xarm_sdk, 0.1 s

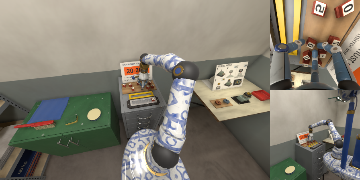R 572 -32 40, 0 1 -100, 97 -26 0, 31, tips 0 -40 147, 13 7 147, -13 7 147. Base. Head -10 48. Camera 18 137 604, 66 -12 -74, -18 -98 0
arm.set_servo_cartesian([571.8, -32.5, 39.6, -179.9, -0.3, 75.0])
arm.set_gripper_position(183)
arm.move_thumb(0.0, -39.9, 146.6)
arm.move_index(13.1, 7.5, 146.6)
arm.move_middle(-13.2, 7.3, 146.6)
base.move(0.0, 0.0, 0.0)
head.move(-10.3, 47.6)

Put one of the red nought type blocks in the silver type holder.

arm.set_servo_cartesian([572.2, -32.2, 37.5, -179.9, -0.4, 75.0])
arm.set_gripper_position(185)
arm.move_thumb(0.0, -40.7, 146.9)
arm.move_index(13.2, 7.5, 146.5)
arm.move_middle(-13.3, 7.3, 146.6)
